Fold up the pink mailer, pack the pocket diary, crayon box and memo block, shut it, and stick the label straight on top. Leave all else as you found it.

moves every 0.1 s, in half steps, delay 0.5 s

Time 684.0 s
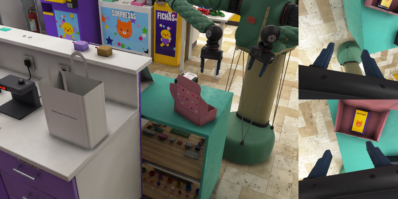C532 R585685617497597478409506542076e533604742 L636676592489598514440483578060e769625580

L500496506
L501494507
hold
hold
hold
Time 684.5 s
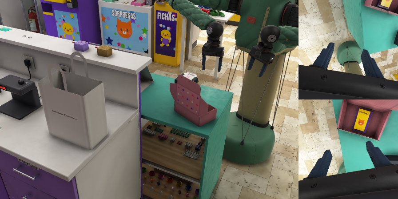C532 R585685617498597478409507541076e533604742 L636676592489598514440482578060e769626580

B501498500
B503493500
B507485501
B510477501
R494498506 B513468501
B517461501
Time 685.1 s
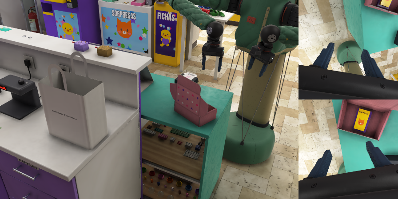C532 R585685617498597478409507541076e533604742 L636676593489598514440482578060e768625580

B520455501
B522449501
B524444501
B526441501
B527438501
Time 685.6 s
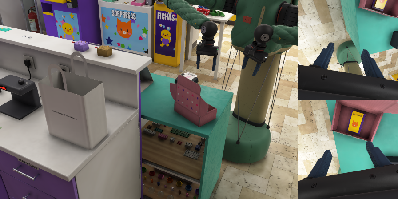C532 R571685623498597478409507541076e518605748 L622676598489598514439483578060e754625586

B527436501
B528434501
B528436501
B528436501
B526440501
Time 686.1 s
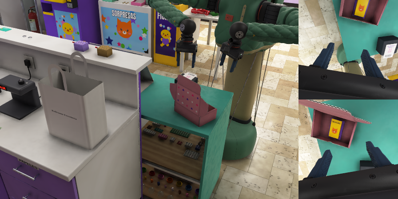C532 R545685632498597478409507540076e488605757 L596676608489598514439483577060e725625598

B524444501
B522449501
B520454501
B517461501
B514468501
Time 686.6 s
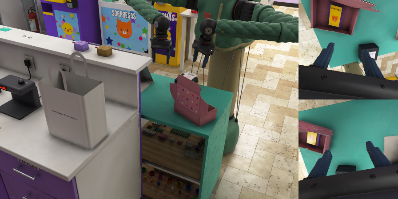C532 R510685644498597478409507540076e453604769 L561676621489598514439483577060e691625611

B511476500
B507484500
B503492500
hold
hold
